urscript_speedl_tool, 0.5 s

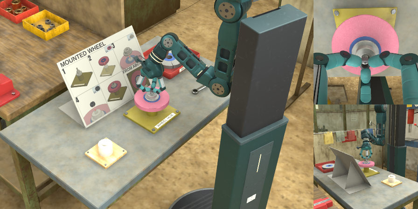R -6 1257 1577, 0 100 0, 95 0 30, 14, tips 0 -17 135, 12 7 136, -13 7 136. Base. Camera 1392, 1 65 76, 100 -1 0

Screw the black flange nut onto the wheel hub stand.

speedl(in_tool([0.001, 0.000, 0.016, 0.00, 0.00, 0.18]), a=5)
rq_move(254)
set_thumb([0.000, 0.000, 0.000])
set_index([0.000, 0.000, 0.000])
set_middle([0.000, 0.000, 0.000])
set_base([0.000, 0.000, 0.000])
